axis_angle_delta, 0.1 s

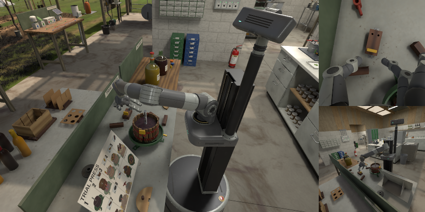R 615 -265 888, 2 -32 -95, -100 0 -2, 55, tips 0 -40 175, 30 125 157, 0 38 178, -30 125 157. Base. Camera 370 878 1790, -2 -79 -61, -100 2 1

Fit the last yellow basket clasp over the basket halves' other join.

position: 0.4 -1.1 -1.7; rotation: -0.17 0.12 -0.98 8.8; gripper: 5.5; thumb: 0.0 0.0 0.0; index: 0.0 -0.1 0.1; middle: 0.0 -0.1 0.0; ring: 0.0 -0.1 0.1
